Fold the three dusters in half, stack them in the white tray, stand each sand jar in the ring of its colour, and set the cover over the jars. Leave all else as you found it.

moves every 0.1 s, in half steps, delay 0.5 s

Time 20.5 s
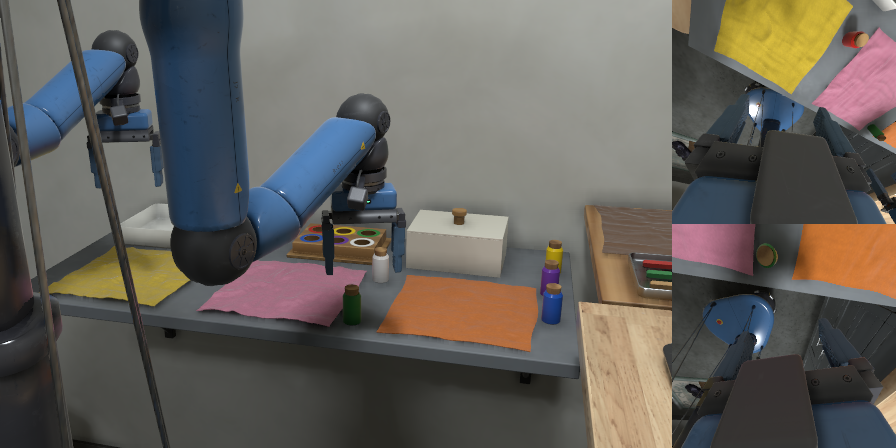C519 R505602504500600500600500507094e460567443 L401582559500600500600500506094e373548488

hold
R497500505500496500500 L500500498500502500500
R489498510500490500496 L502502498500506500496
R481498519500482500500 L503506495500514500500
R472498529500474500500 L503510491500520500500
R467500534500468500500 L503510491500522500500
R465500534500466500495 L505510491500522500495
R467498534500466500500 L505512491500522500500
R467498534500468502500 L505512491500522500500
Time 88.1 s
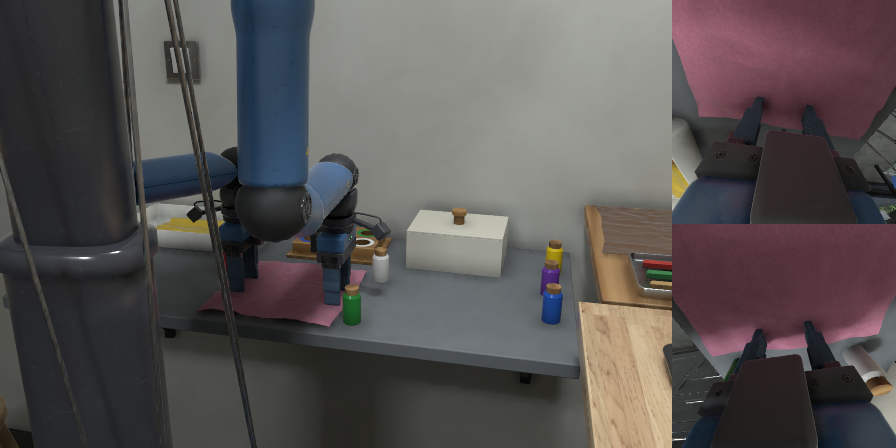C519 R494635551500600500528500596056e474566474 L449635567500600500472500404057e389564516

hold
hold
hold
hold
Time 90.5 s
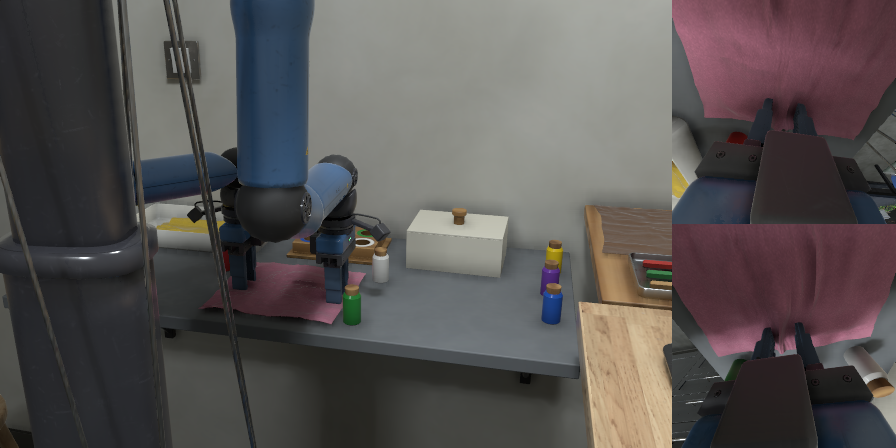C519 R494635551500600500528500596031e474566475 L449635567500600500472500404032e389564516

hold
R502504502500500500490 L500506502500500500490
R502506502
hold
L498504500
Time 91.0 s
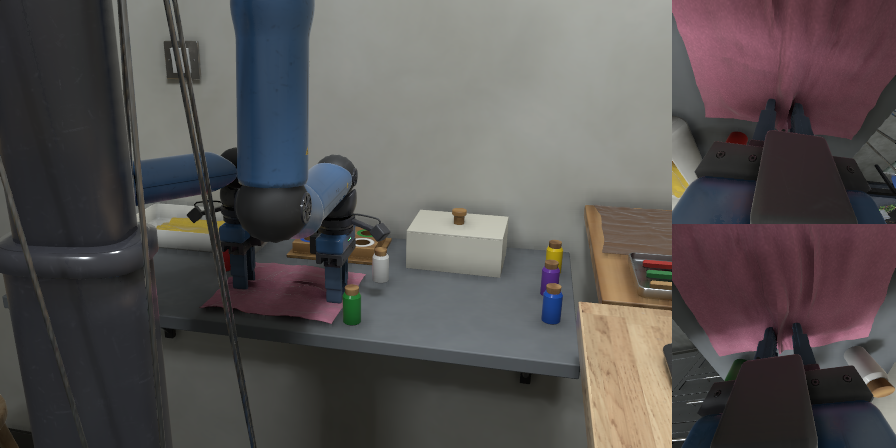C519 R494635551500600500528500596026e474566474 L449635567500600500472500404025e389564516

R500506502500500500493 L498506500500500500493
hold
hold
R502504500
R502504500500500500495 L500504502500500500495
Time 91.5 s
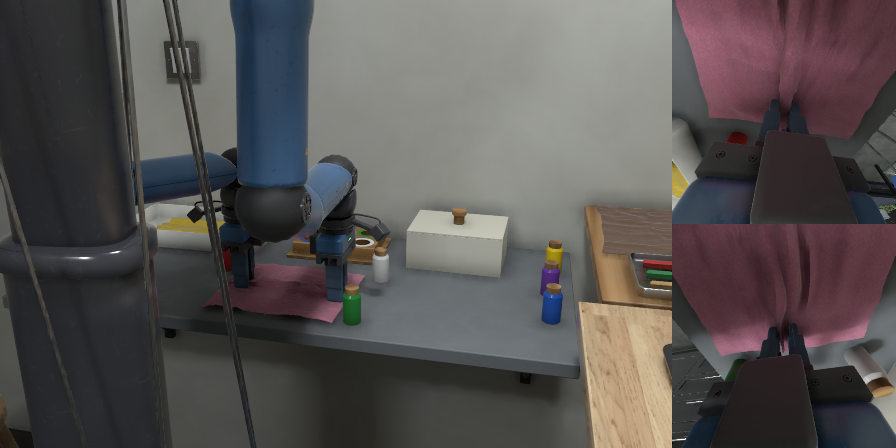C519 R494635551500600500528500596016e474566475 L449635567500600500472500404016e389563516

R502506502500500500495
L498506500500500500495
L498506500500500500495
L498506500500500500495
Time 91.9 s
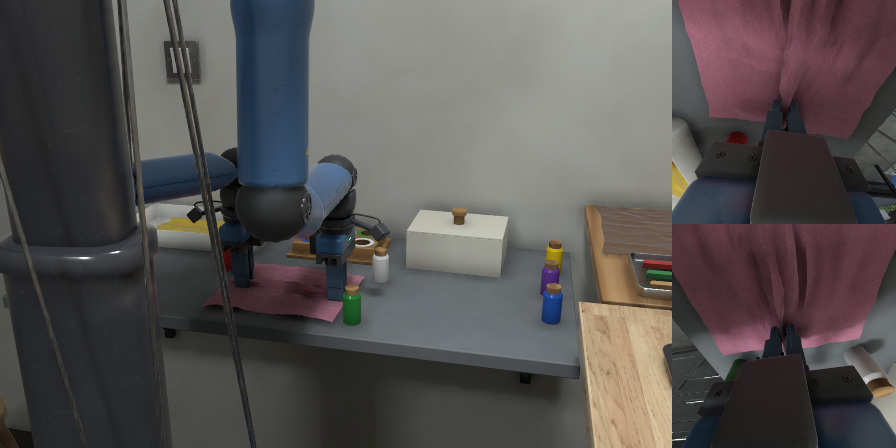C519 R494635551500600500528500596010e474566475 L449635567500600500472500404011e389564516

R502506502500502500490
hold
hold
hold
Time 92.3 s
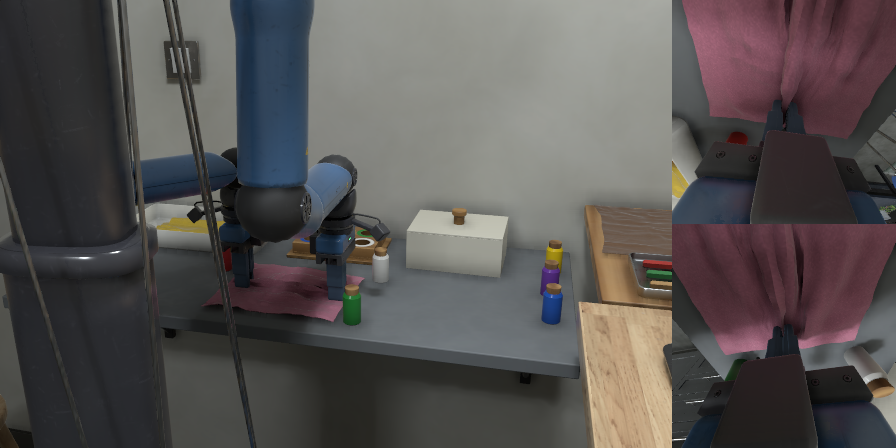C519 R494635551500600500527500596003e474566475 L449635567500600500472500404009e389564516

R502504502
hold
hold
R502502500 L498504502
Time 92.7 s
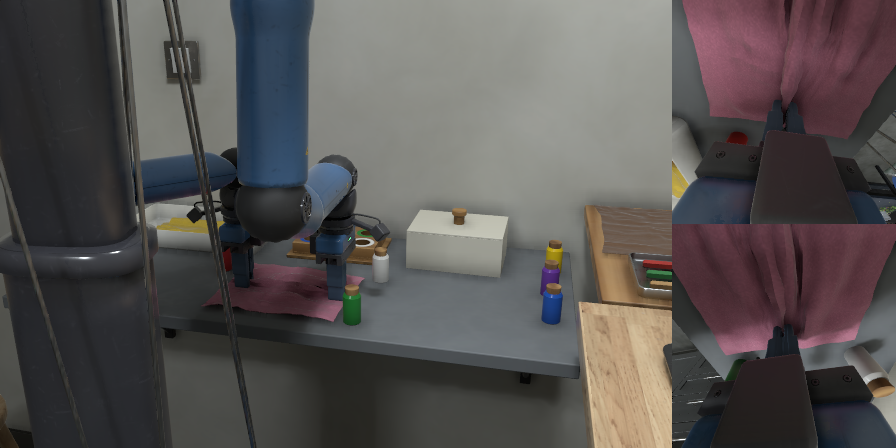C519 R494635551500600500528500596003e474566475 L449635567500600500472500404009e389564516

R502500500502498500500 L498502502498498500500
R502498502 L498498502
R502494502500500500500 L498496500500500502500
R502490500 L498492500
R502490500 L498490500
R502492498 L498490500
R502490500 L498490500500498500500
R502482500502500498500 L498484500502498500500
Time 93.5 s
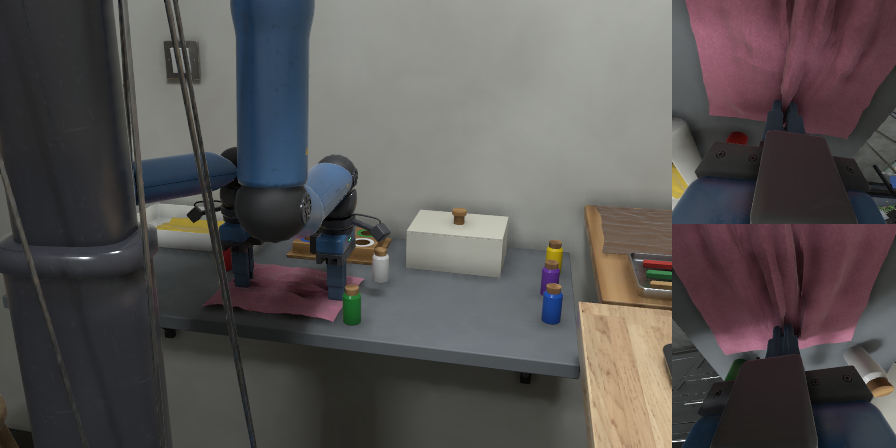C519 R494635551500600501527499596003e474566474 L449635568501600499473499404009e389564516

R502474502504500497500 L498476500504500499500
R502466502504500499500 L498466500506500499500
R502458502506500499500 L498458500506500499500
R502456502506500497500 L500454500506500499500
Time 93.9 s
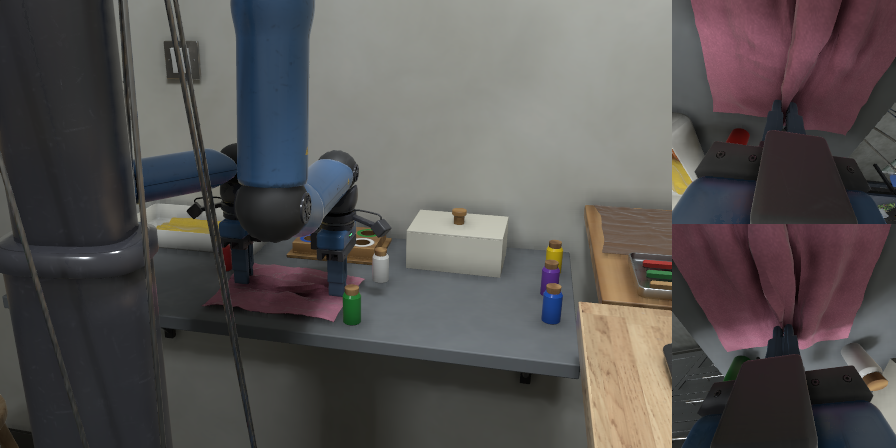C519 R494633551500600500527500596003e474566474 L449633568500600500473500404009e389564516

R502456502506500497500 L500454500506500499500
R503454506506500497500 L499454504506500499500
R504454510506500497500 L499454508506500499500
R503454516508500497500 L500454514508500499500
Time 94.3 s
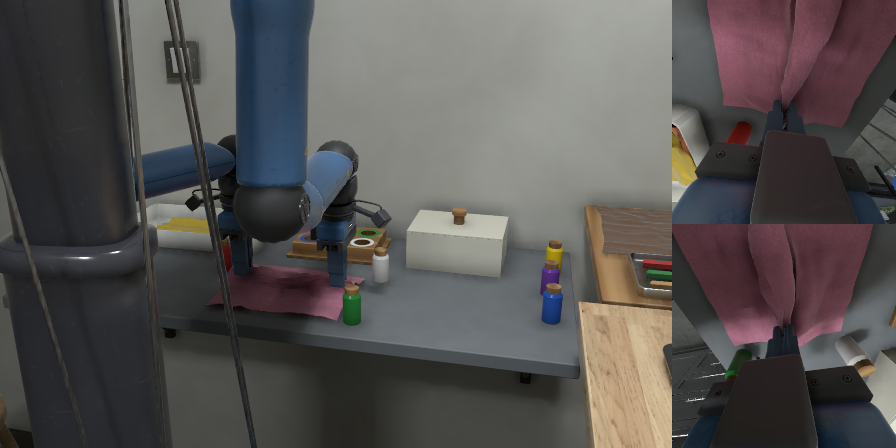C519 R495628551500600503527497596003e473565473 L449628568501600502473502404009e388564514

R504452522510500496500 L503454520510500498500
R507450531512500496500 L505452528512498498500
R509452539515500495500 L506452536514498498500
R509454543515500495500 L507454541516500497500
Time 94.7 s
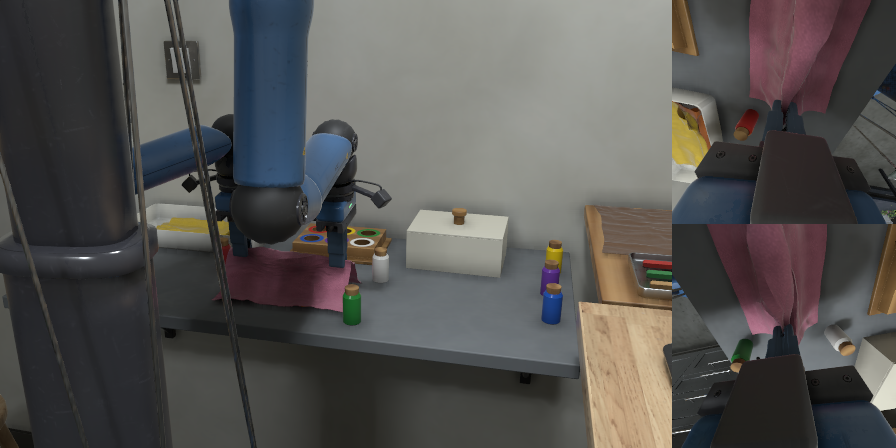C519 R495618552501600508527492596003e473565471 L449618568502600507473507404009e386565513

R509454545513500496500 L507456543515500495500
R510454547513500496500 L507456543515500495500
R508456547515500495500 L505458544514500498500
R504458548515500495500 L502458546516500497500
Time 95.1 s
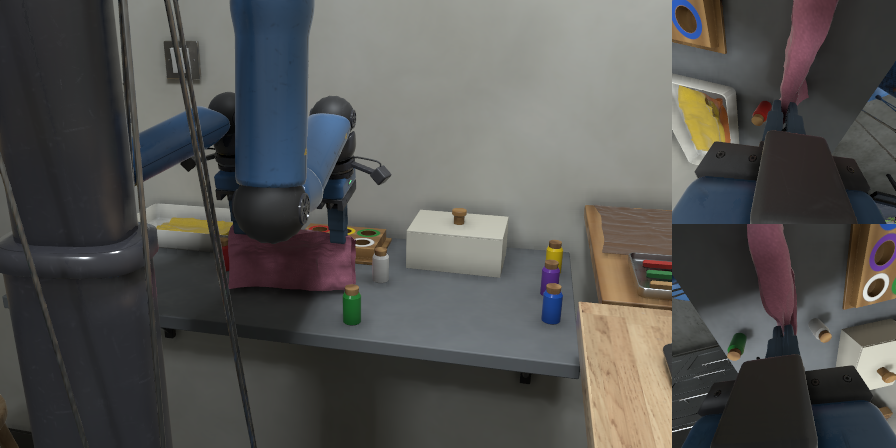C519 R496607557504599515527485595003e474565473 L449608572504599514474514405009e387564514

R498462551515500493500 L494460548515500495500
R485468555513500496500 L480468552512500496500
R471476558510502496500 L469476556508500499500
R459486557 L457486556506500499500
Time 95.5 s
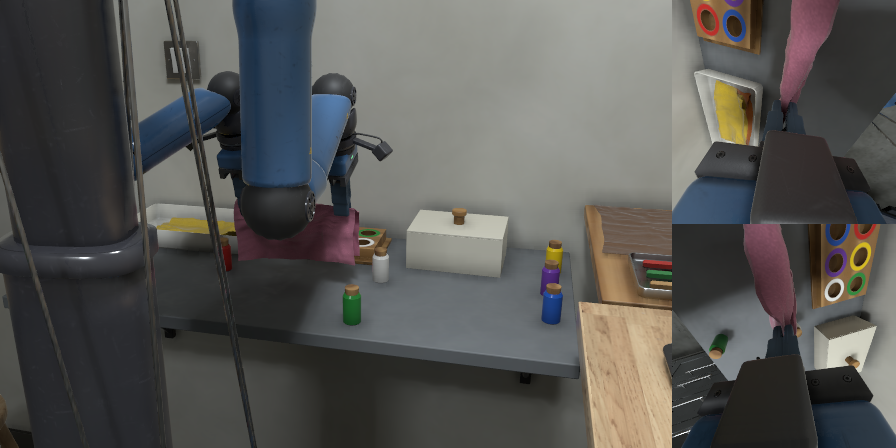C519 R497597567506597525526474593003e475566479 L451598581507597525474526407009e389563516

R450494555504500499500 L448494555504500499500
R448498553 L446500554504500499500
R448500551504500499500 L446500552
R446500552 L446498552504500499500
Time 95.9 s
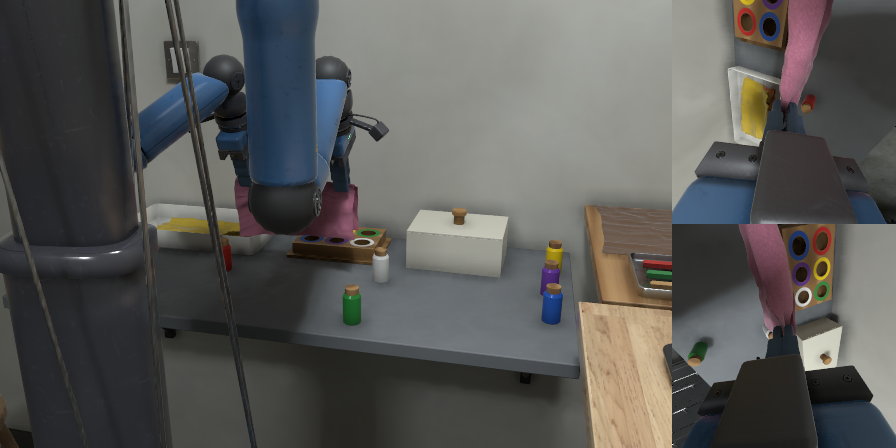C519 R496589578509593536525463590003e477567486 L450589592510593535475536410009e391563519

R446500552502500498500 L444498552
R448500551504500497500 L444500552502498502500
R448500553 L446500554504498501500
R448500553502500500500 L446498554
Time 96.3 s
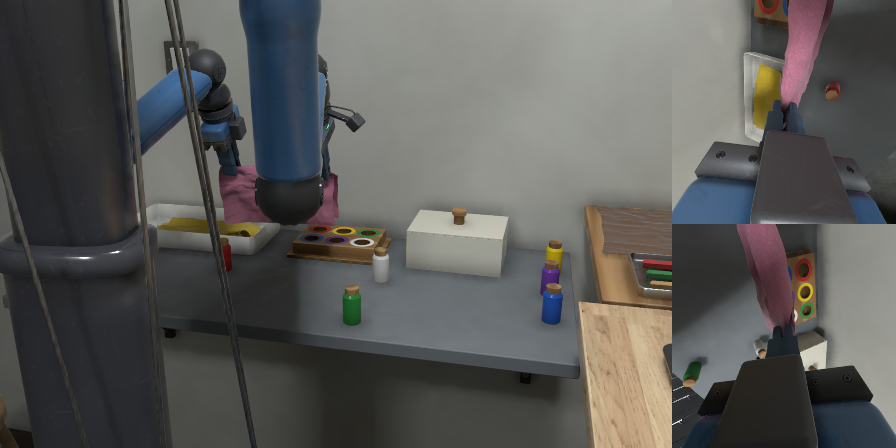C519 R486587591510592538525460588003e478567495 L440588604511592538475539411009e388562523

R448500551504500499500 L446498552504500499500
R450502551 L448500551
R452504551 L450502551502500500500
R454504550502500498500 L452502551504500499500
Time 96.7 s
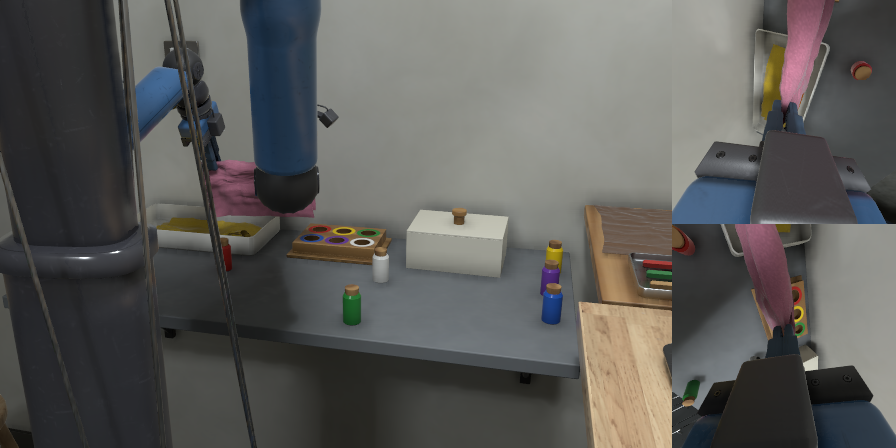C519 R474587602511591540524458587003e476565505 L428588616511591539475541412009e385562527

R454504550504500497500 L454502550
R456506550 L454502550
R456506550502502500500 L454504550502500500500
R456506550502502500500 L454504550
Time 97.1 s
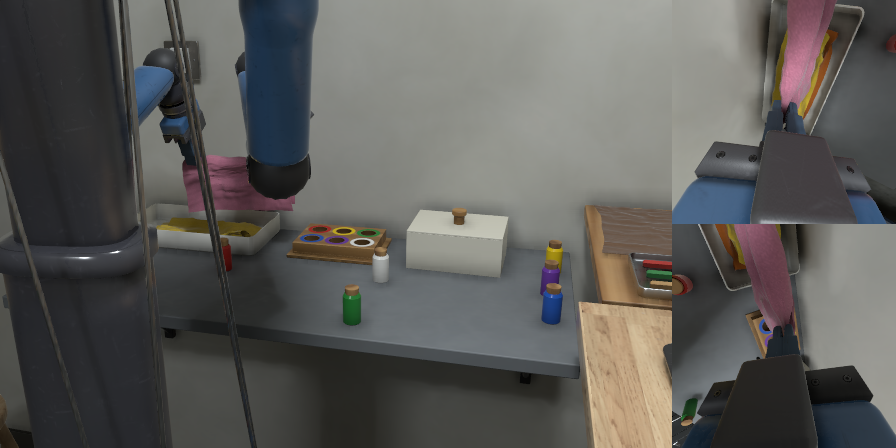C519 R463587614511590542524456587003e472563516 L416588627512590541476543413009e383560532

R457506546502500500500 L455504548504498501500
R467504536 L466502538
R478502526502500500500 L476500526502500500500
R490502512 L488500512
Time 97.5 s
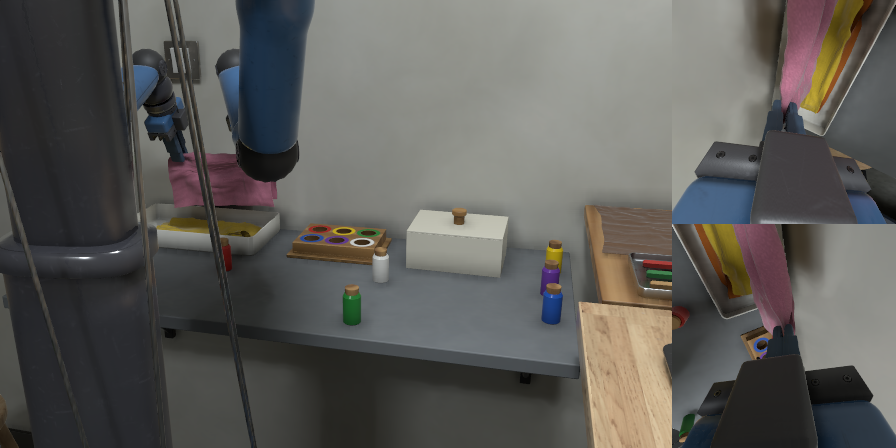C519 R452588625512589544524455586003e467558526 L406588638512590543476544414009e380558539

hold
hold
hold
hold
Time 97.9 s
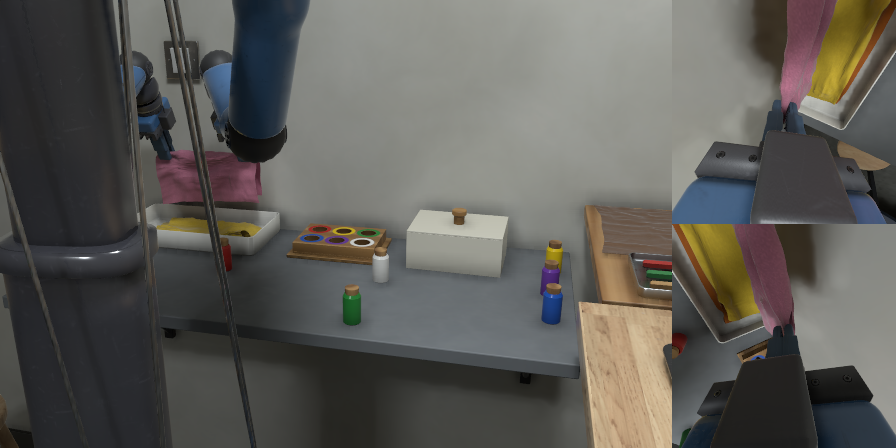C519 R443589635512589545524454585003e462553535 L396590648512589545476546415009e378555545

hold
hold
hold
hold
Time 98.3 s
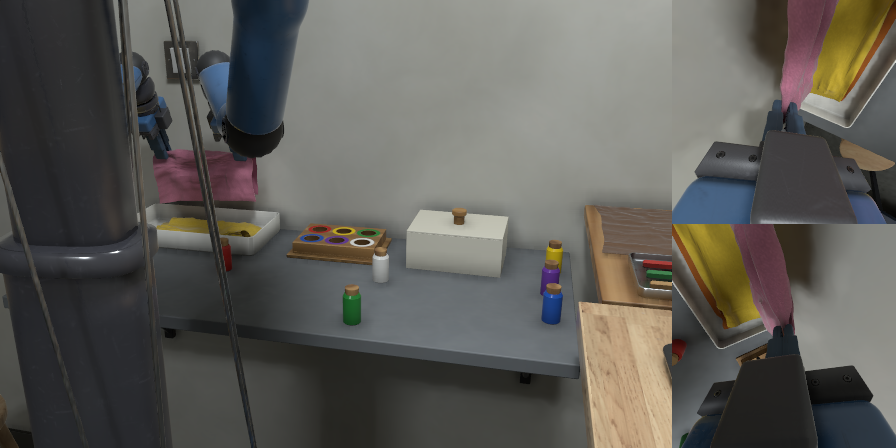C519 R441589637512588546524453585003e461552536 L395590650513589545476546415009e377554546

hold
hold
hold
R505506503 L503502504
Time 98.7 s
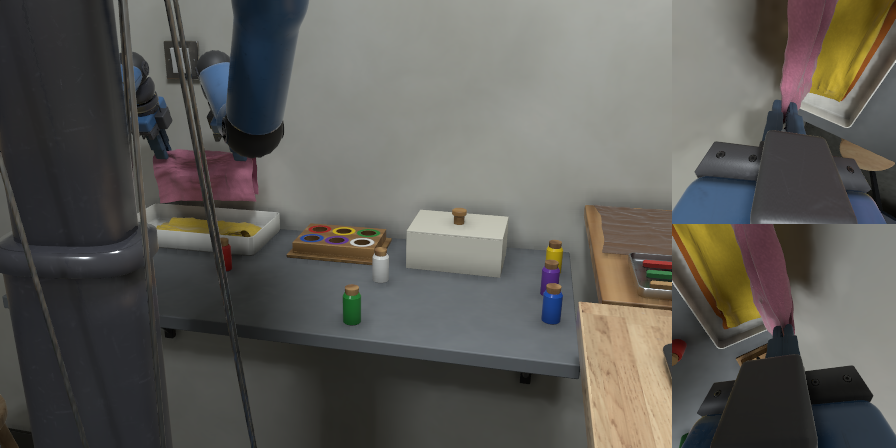C519 R441589637512588546524453585003e461552536 L395590650513589545476546415009e377554546

R508512509502502498500 L506508509502500500500
R511518516 L509512517504500499500
R514524522504502497500 L512516522504500499500
R514526524 L512520524504500499500
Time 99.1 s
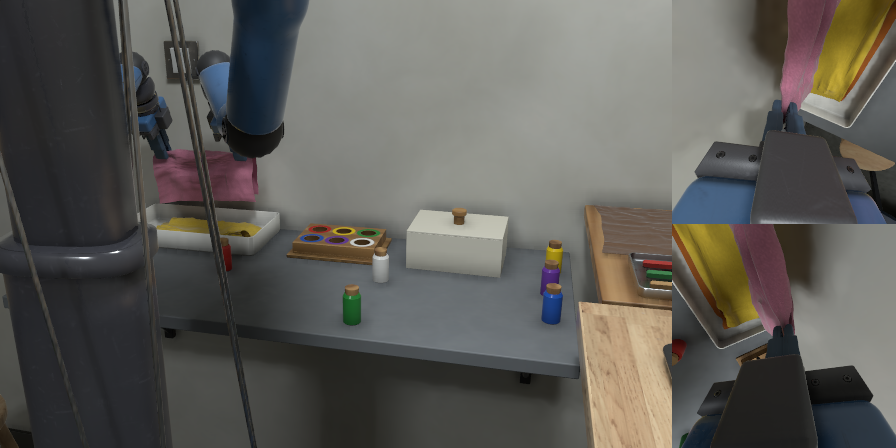C519 R441589637512588546524453585003e461552536 L395590650513589545476546415009e377554546

R511528520504500497500 L510522523504500499500
R509528515 L507522515
R508528509 L506522509
R507526505 L503522506
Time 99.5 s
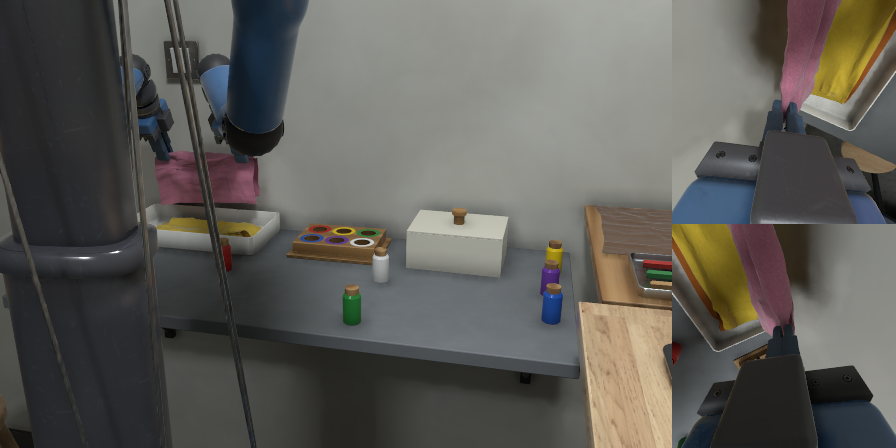C519 R442591639513588546524452584003e461551537 L395591652513588546476548415009e377553547

R506528501 L503524504
R504528497 L502524500
R503526493 L499522496
R502524489 L498520490
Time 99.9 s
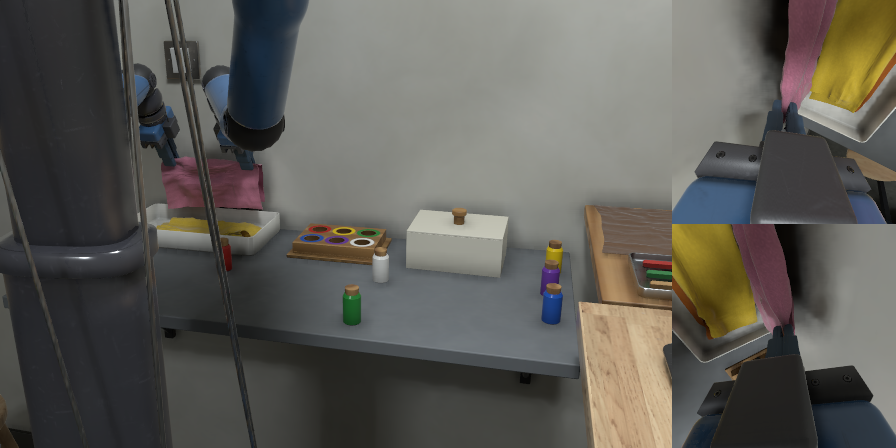C519 R444596644513587548524450583003e461550539 L397596657513587548476549416009e378552550

R502524486 L498520488
R499522484 L497518484
R499520482498502498500 L495518483
R498520478 L495516481
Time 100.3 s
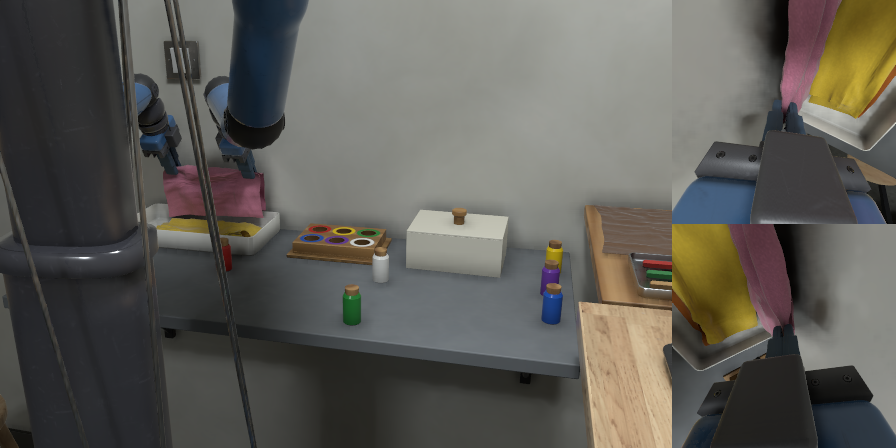C519 R444602645513586548524450583003e461549540 L398602658514587548476550417009e378551551

R498520474496500501500 L494514479498500502500
R496518474496500501500 L494514475496500503500
R496516474496500499500 L494514475496500501500
R498518474496500499500 L494514477496498501500
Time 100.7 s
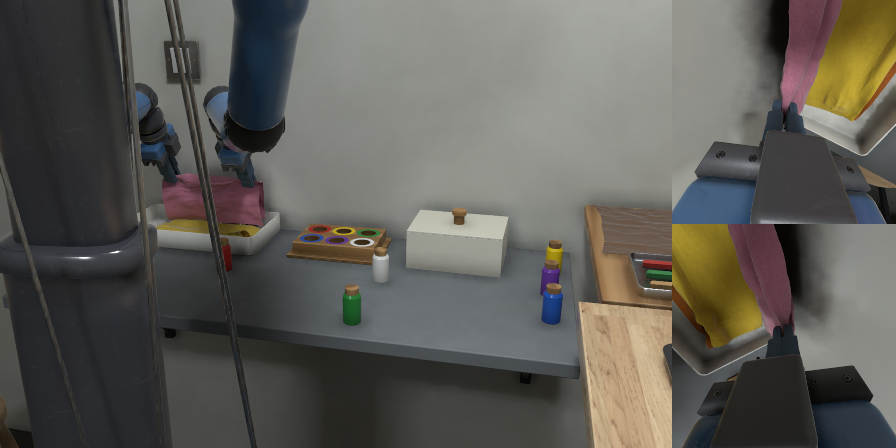C519 R444606643513586549524450583003e461550538 L397606656514587548476550417009e378553549

R498520474496502501500 L494516477
R498520474496502501500 L494516477496500503500
R498520474 L494516477
R498520476496500499500 L494516479496500501500
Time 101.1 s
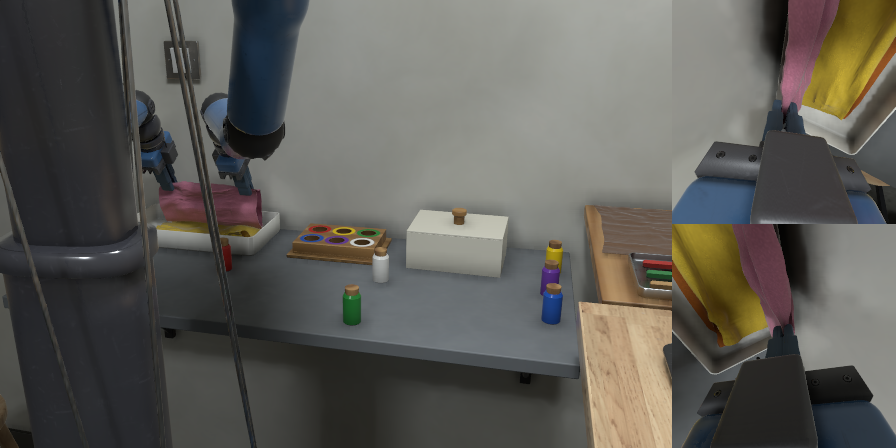C519 R442609638513587547524451584003e461552535 L396609651513588547476548416009e377555545

R496520476 L494516479
R496522476496500501500 L494518479498500500500
R498522476496500501500 L494520477496500503500
R498522476496502501500 L496518478
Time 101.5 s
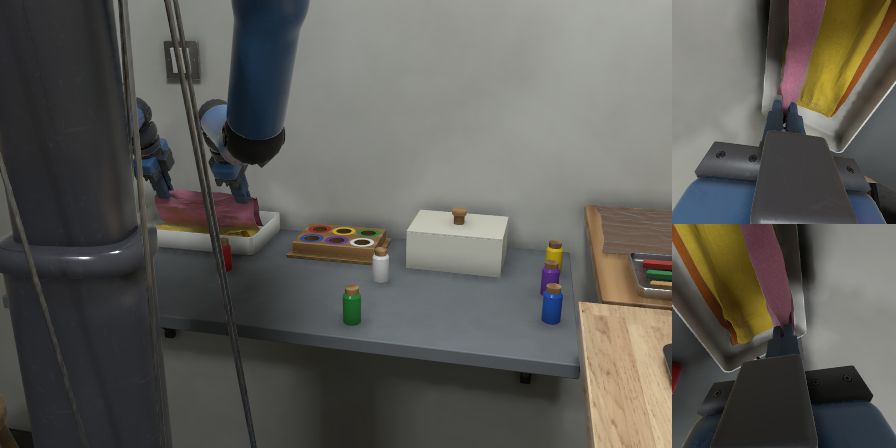C519 R441613633513589545524454585003e462554532 L394613646512589544476546415009e376557541

R498522476496502501500 L496518478496500501500
R498522476496500499500 L494518479496500501500
R498522476496500499500 L495518481
R498524476494500501500 L495518481496500503500
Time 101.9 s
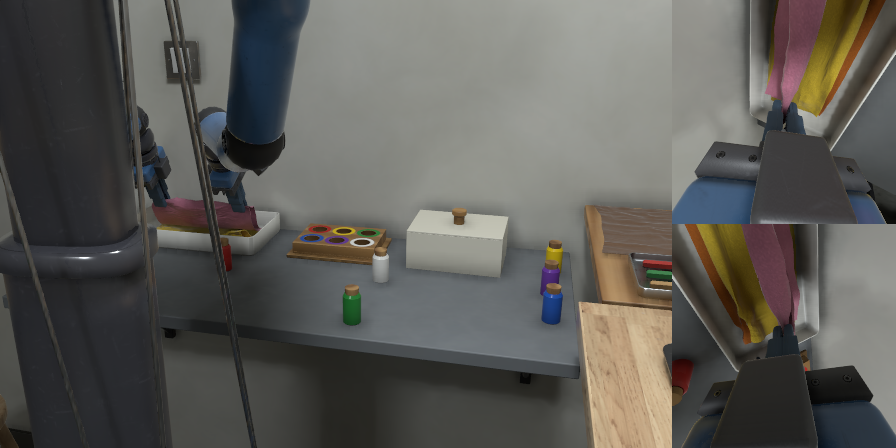C519 R440617629512590543524456586003e462556530 L393617642512590543476544414009e376559538

R498524478492500501500 L497520480494500503500
R499520482 L497516484494500501500
R500514488496502501500 L498512490
R503510491
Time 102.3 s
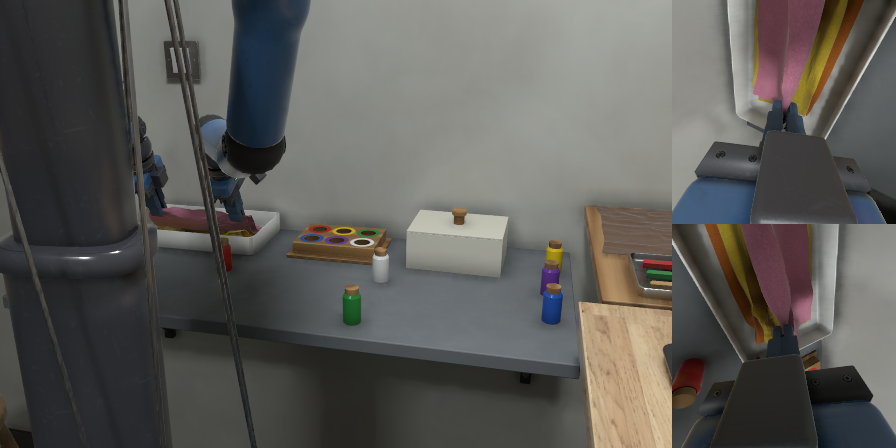C519 R439621624512591541525458587003e462557527 L392621637511591540475541412009e375560535

hold
hold
hold
R504502497500500498525 L500498498500500502519
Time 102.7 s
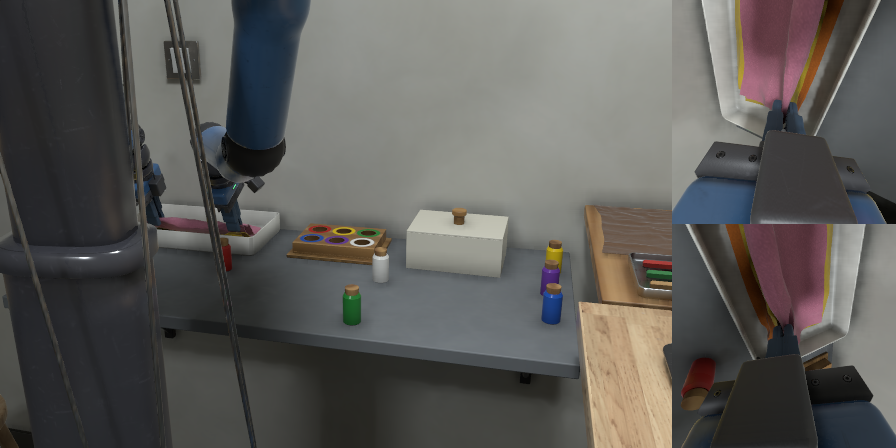C519 R437625621511592537525461589003e462557526 L391625634510592537475538411009e375561533

hold
L502500500
hold
hold
hold
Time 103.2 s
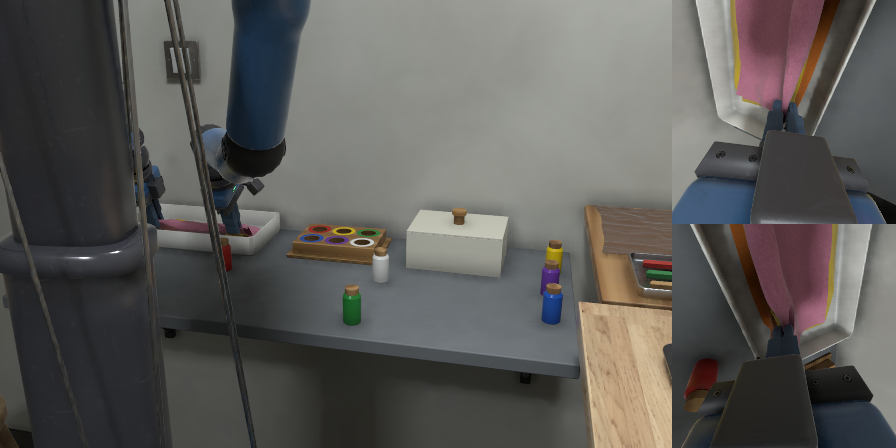C519 R437626620510592537526462589003e462557526 L391626633511593537475538411009e375561533

hold
hold
R500500498
hold
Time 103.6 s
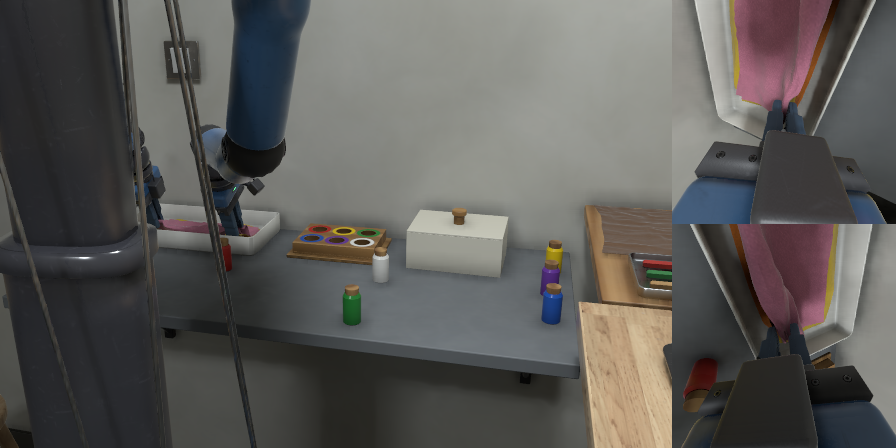C519 R438626620511592537525462589026e462557526 L390626633510593537475538411009e375561533

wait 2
R500494498 L500494498
R498486498 L500488498
R498478498498500500500 L497480496
R497474496 L497474494498500500500
R497470492498498502500 L497470492
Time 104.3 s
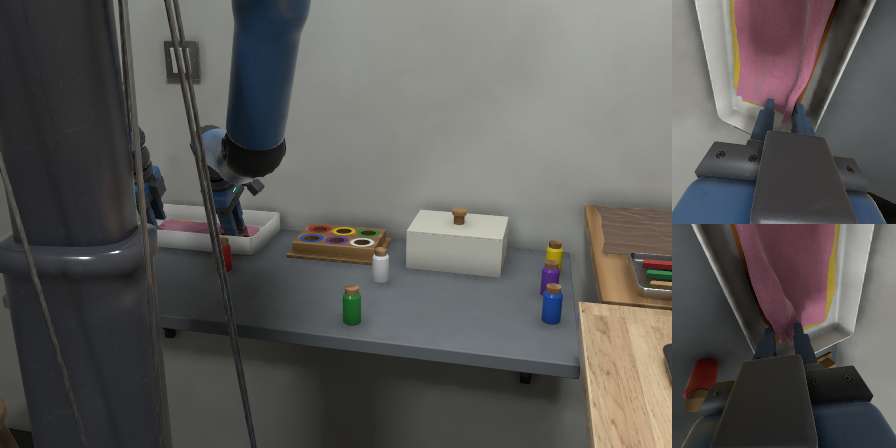C519 R438626620511592536525462589028e462558526 L391626633510593537474538411028e375561533

R494468489498498502508 L496468488498500500507
R493462483496500501500 L495464481496498501500
R492458475494502501513 L494458475494498501513
R495462470494504503500 L489460471492500501500
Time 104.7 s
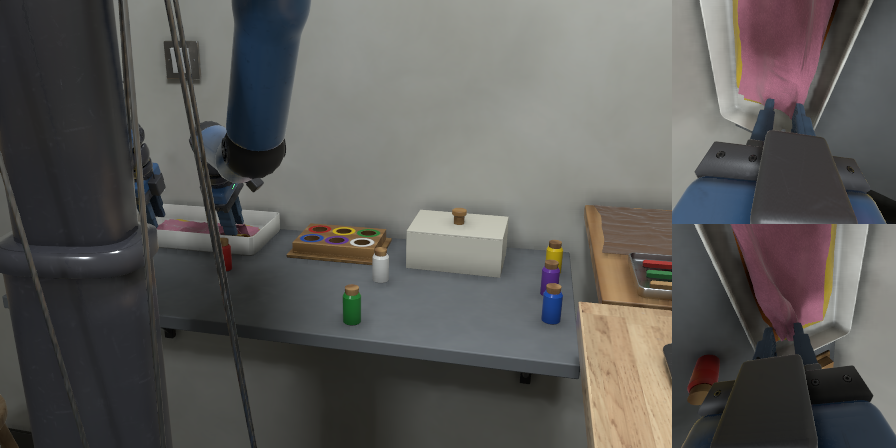C519 R437624619511593536525462589028e462558525 L390623633510593537474538411028e375561532

R496470466493508507500 L485468470492498501515
R496482466494516511500 L485476472494496501500
R499490470494522515505 L486484476494494499503
R499496470495526517500 L484488476494494499500
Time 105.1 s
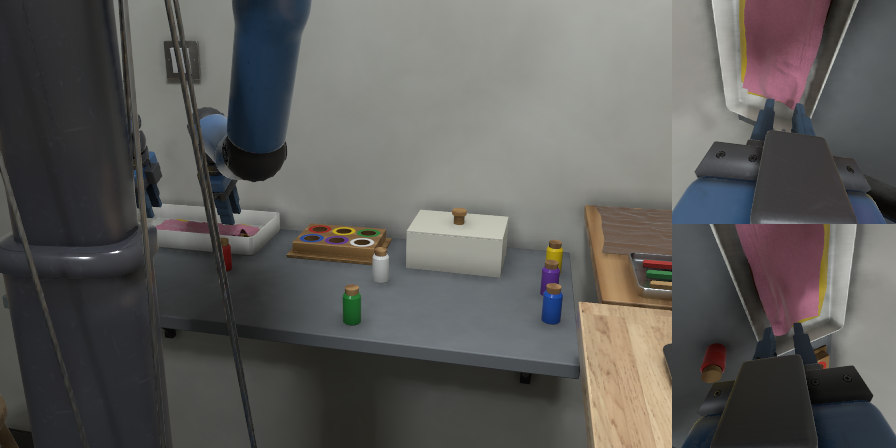C519 R436616617510593534525464590030e463559524 L390616630509593535475536410028e374562530

R501498467495526517500 L482490475494494499500
R500500465495526517500 L481492473494492501500
R500500465495528517505 L481492473494492501505
R501498467495528517500 L481490473494494499500
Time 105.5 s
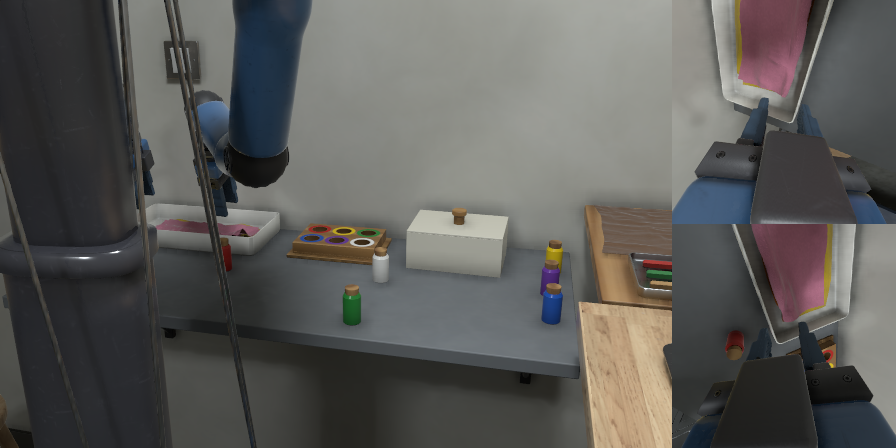C519 R435610610507595530533470589041e464560520 L387609624508595530476531408043e374563527

R501498467495526517500 L481490473496494499500
R501498467495526517500 L482492475496492499500
R499498470495526517505 L482492475494492501505
R499502472494526515500 L481490473494494501500
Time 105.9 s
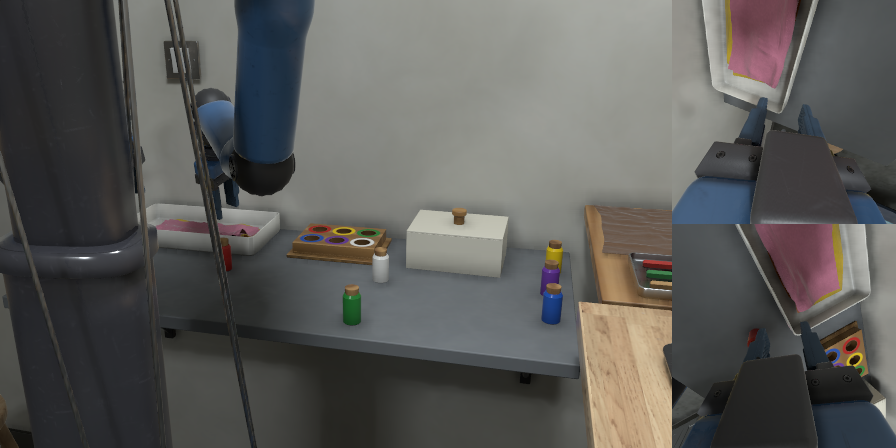C519 R435609603500597525553479582046e467562515 L383607618507596526481527406046e373564524

R500504476496526515500 L481492473494494499500
R501506482498526511500 L479492471
R504510487499526504500 L476492467
R503510491500526500500 L476492465
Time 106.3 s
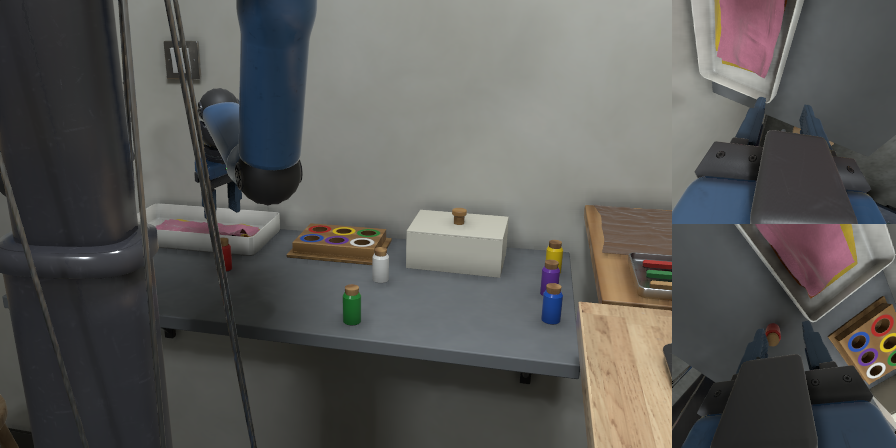C519 R435609596492597522571490569051e470564509 L379605612507597523487524404051e372565521

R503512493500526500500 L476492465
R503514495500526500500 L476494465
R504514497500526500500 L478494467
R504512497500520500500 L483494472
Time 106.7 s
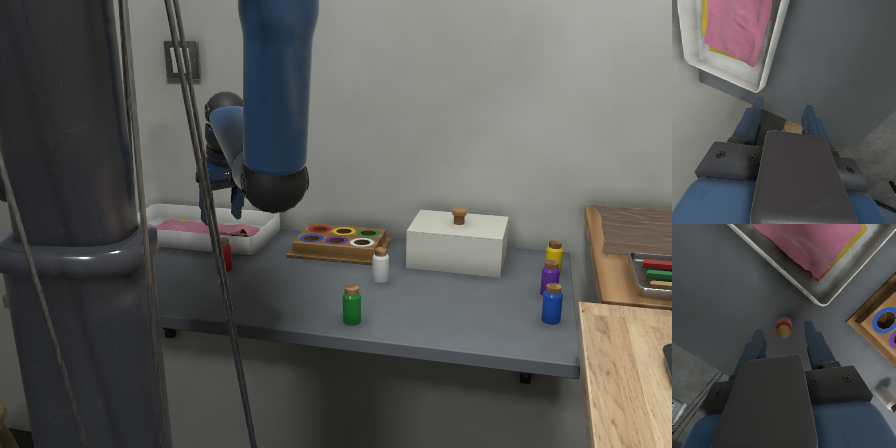C519 R436610590486597522584500554056e472565504 L375603606506598520490520403056e371565517

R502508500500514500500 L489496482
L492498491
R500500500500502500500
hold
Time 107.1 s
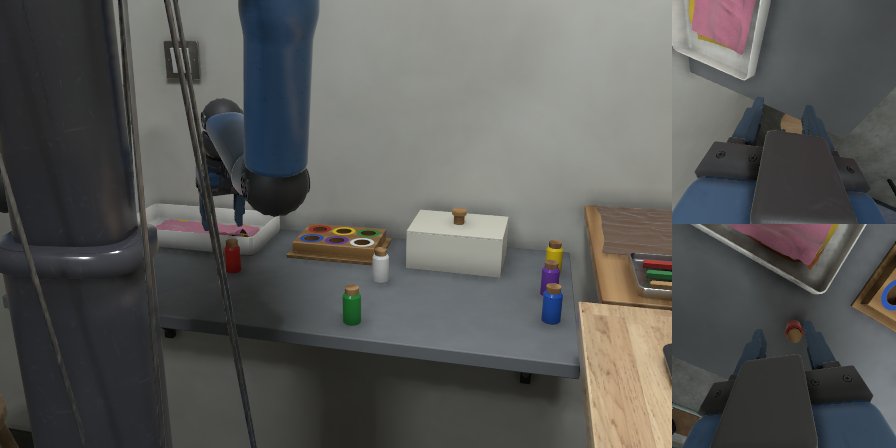C519 R436612589490597524593500536056e472566502 L369601599506598520490520403056e370566510

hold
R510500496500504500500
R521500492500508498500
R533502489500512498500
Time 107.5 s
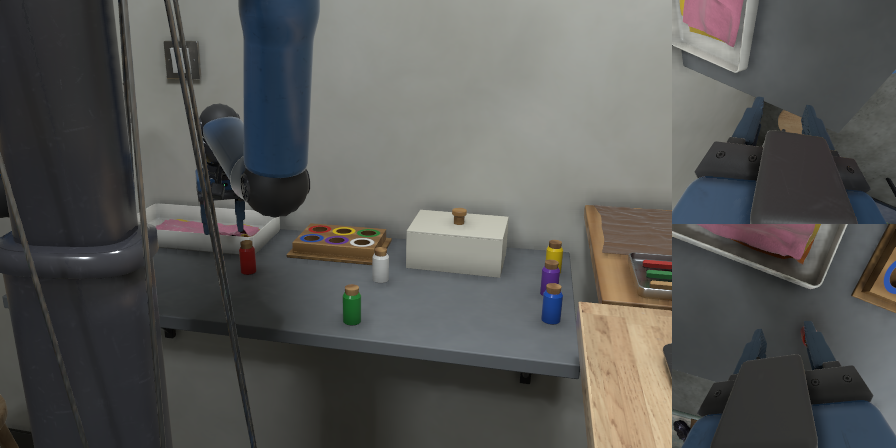C519 R437614589493597525597501525056e472566501 L367600594506598520490520403056e370567507

R542504485500516500500
R546508484502518500500
R540512487502518500500
R525518492
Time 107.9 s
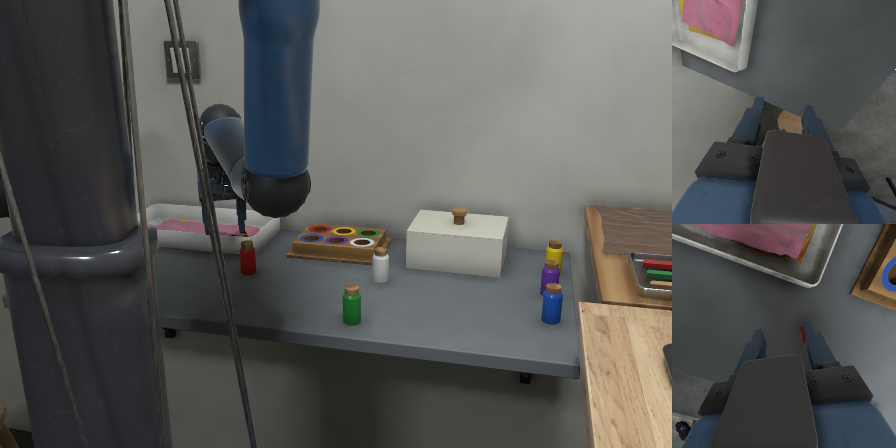C519 R438614588494597525597500522056e473566501 L366600594506598520490520403056e370567507

R512526496500504498500
R502530498
R498528500500500500500
R500528500
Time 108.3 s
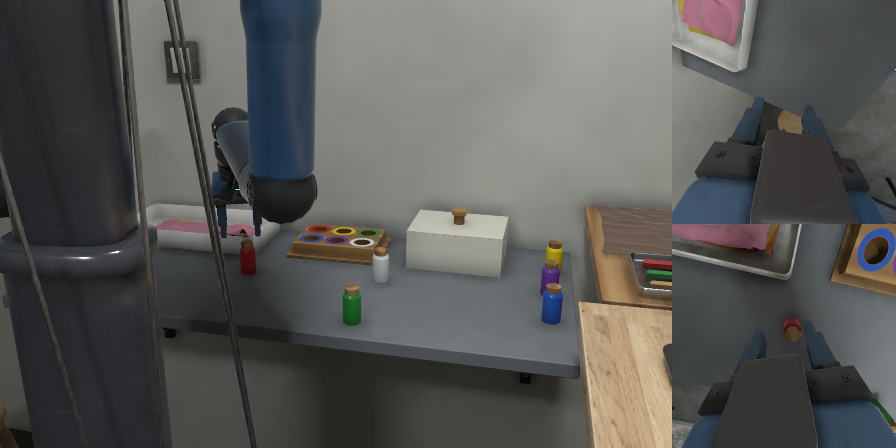C519 R447616585497597526599500510056e475567496 L367600594506598520490520403056e370567507

R500526500
R500522498
R500514500
R500506500
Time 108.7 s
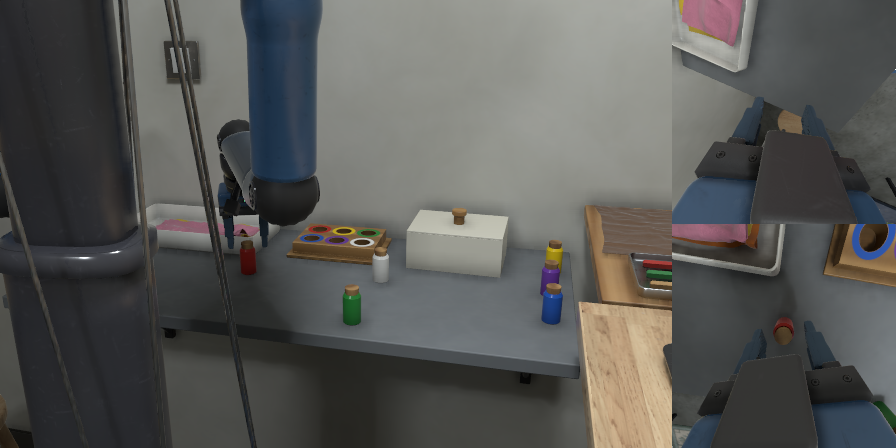C519 R449621584499597526600499507056e476567494 L366600594506598520490520403056e370567507

hold
R500500500
hold
R500500500500500500465
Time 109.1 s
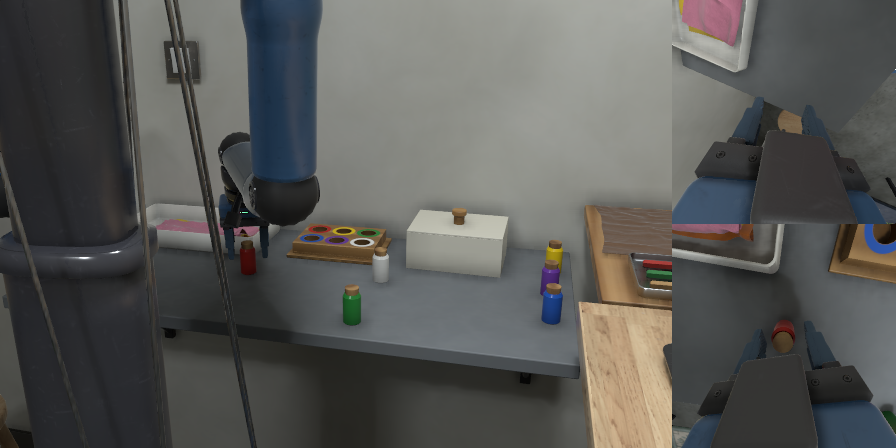C519 R449627584499597526600500507056e476567494 L367600594506598520490520403056e370567507

hold
hold
hold
hold
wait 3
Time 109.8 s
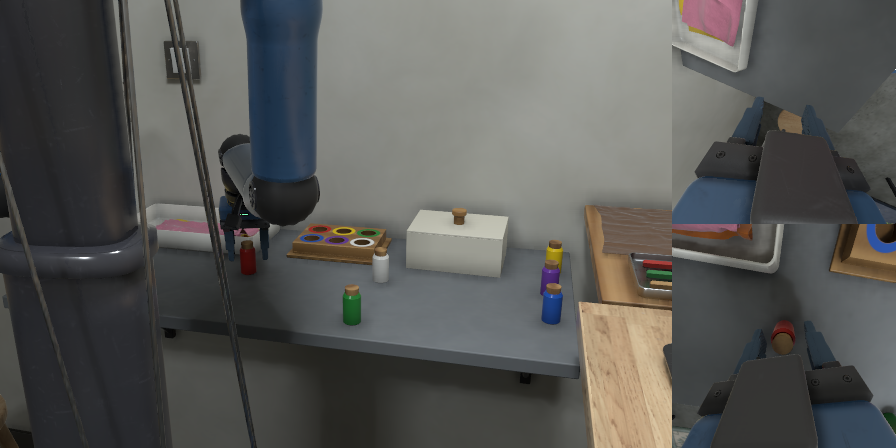C519 R449627584499597526600500507056e476567494 L366600594506598520490520403056e370567507

R500492500
R502482500
R502470500
R502460502
R503456504
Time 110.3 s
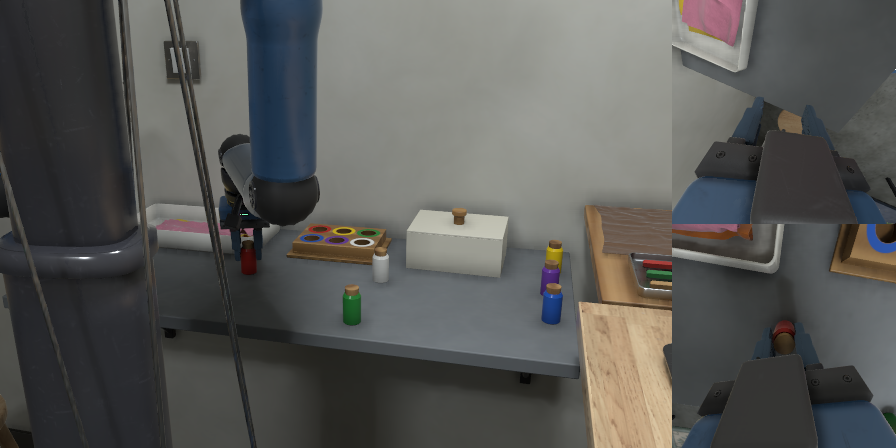C519 R449627584499597526600499507031e476567494 L366600594506598520490520403056e370567507

R506458509
R518464521498504500500
R532472535498510500500
R540484548500512500500
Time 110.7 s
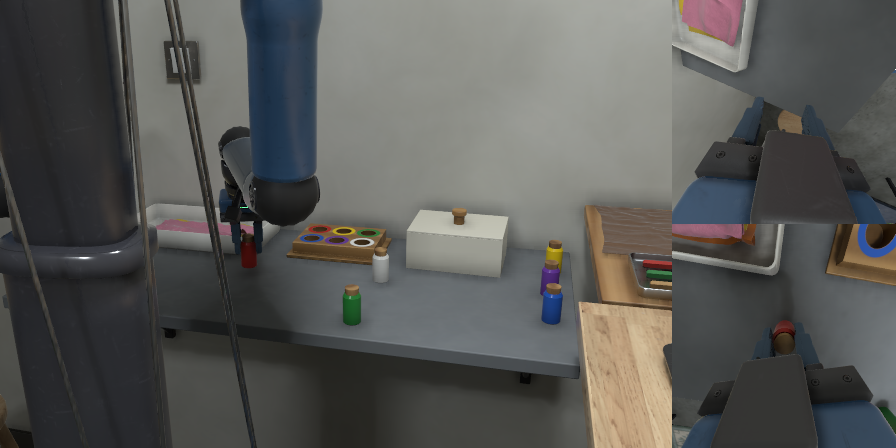C519 R450623584499597526600500507031e476567493 L366600594506598520490520403056e370567507

R546494555500514500500
R550498557500514500500
R550498557502514500500
R548498557502514500500
